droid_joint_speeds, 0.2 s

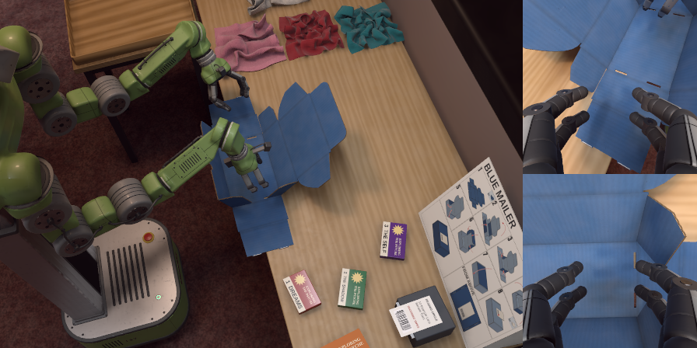R joints -17 1 70 36 34 -115 145, 601 -58 831, 26 -1 -97, -1 -100 1, 66, tips 19 -41 147, 18 41 146, -18 42 146, -18 -41 146. L joints 19 -2 64 48 79 -121 53, 599 216 857, 33 -53 -78, -91 -40 -11, 56, tips 19 36 147, 18 -36 146, -18 -36 147, -18 36 147. Torso joints 615. Base. Camera 529 -973 2398, 5 50 -86, 97 -24 -9

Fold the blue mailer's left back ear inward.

[-0.10, 0.10, -0.40, -0.06, -0.28, 0.51, -0.13, 0.47, 0.000, 0.000, 0.000, 0.000, 0.000, 0.000, 0.000, 0.000, 0.000, 0.000, 0.000, 0.000, 0.27, 0.17, -0.19, -0.42, 0.43, 0.58, 0.57, 0.56, 0.000, 0.000, 0.000, 0.000, 0.000, 0.000, 0.000, 0.000, 0.000, 0.000, 0.000, 0.000, 0.000, 0.000, 0.000, 0.00]
